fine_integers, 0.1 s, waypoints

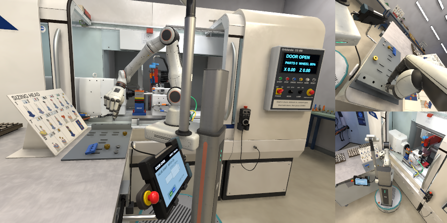R 423 187 1020, 16 9 -98, -47 88 0, 0, tips 21 53 177, 23 81 178, 9 64 89, -14 61 80, -31 60 72. Base. Camera -393 911 1273, 49 -85 -20, -86 -51 4
42283,18722,102036,-7225,28764,716,0,2125,5255,17668,2322,8142,17816,925,6399,8903,-1401,6134,7951,-3111,5962,7204,0,0,0

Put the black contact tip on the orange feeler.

42283,18722,103036,-7270,28754,620,0,2264,6336,17311,2467,7091,17483,920,6395,8881,-1419,6171,7923,-3025,5908,7237,2,1,-2
